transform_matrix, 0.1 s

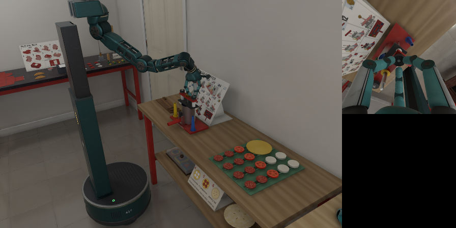R 477 -421 239, -1 0 -100, -99 -16 1, 22, tips 0 -19 153, 17 10 152, -17 10 153. Base. Camera -345 -1714 906, 40 79 -46, 88 -48 -5
matrix: 0.163 -0.987 -0.010 0.477 -0.987 -0.163 -0.002 -0.421 0.000 0.010 -1.000 0.239; gripper: 0.022; thumb: 0.000 -0.019 0.153; index: 0.017 0.010 0.152; middle: -0.017 0.010 0.153
base: 0.000 0.000 0.000

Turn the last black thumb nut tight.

matrix: 0.521 -0.854 0.001 0.478 -0.854 -0.521 -0.003 -0.423 0.003 0.001 -1.000 0.238; gripper: 0.023; index: 0.017 0.009 0.153
